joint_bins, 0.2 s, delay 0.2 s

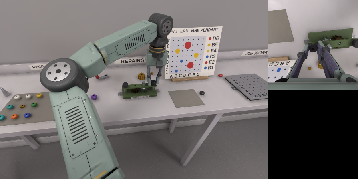R joints -37 106 77 91 73 102 122, 737 -96 74, 0 0 -100, -2 100 0, 25. Torso joints 557. Camera 240 -1 445, 76 0 -66, -1 -100 0

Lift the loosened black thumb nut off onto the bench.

127 130 130 128 126 126 104 0 128
